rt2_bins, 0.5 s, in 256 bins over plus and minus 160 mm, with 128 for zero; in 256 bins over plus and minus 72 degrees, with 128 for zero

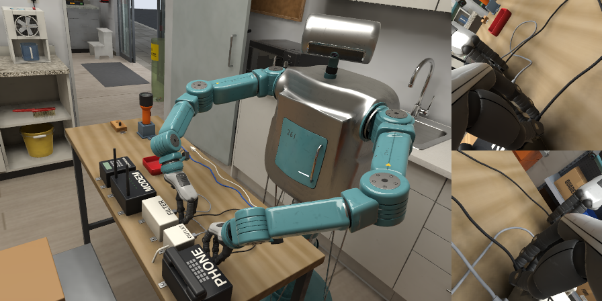R 562 -25 895, 14 5 -99, -15 99 3, 5, tips 19 38 124, 22 59 126, 3 58 126. L 563 154 894, 13 -6 -99, 14 99 -4, 5, tips 18 -38 124, 21 -57 125, 1 -58 126. Base. Camera 942 631 1520, -55 -70 -46, -82 57 10

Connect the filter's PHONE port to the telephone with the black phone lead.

0 124 128 127 128 128 128 209 126 106 135 129 144 133 128 137 131 128 128 128 128 128 128 255 128 128 128 128 128 128 128 128 128 128 128 128
